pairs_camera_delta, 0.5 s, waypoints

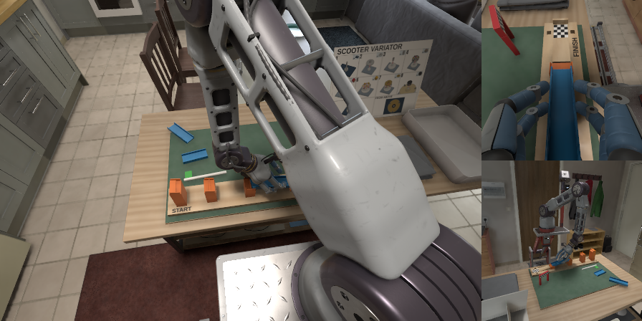R 125 64 742, 64 36 68, 14 82 -56, 34, tips 18 -25 147, 18 25 147, -18 27 147, -18 -27 147. Base. Head -8 55. Camera 736, 0 -57 -82

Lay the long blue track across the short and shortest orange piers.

position x=-1 y=-2 z=-3 grip=+31 thumb thumb_x=+0 thumb_y=-17 thumb_z=+0 index index_x=+0 index_y=+17 index_z=+0 middle middle_x=+0 middle_y=+2 middle_z=-3 ring ring_x=+0 ring_y=-2 ring_z=-3
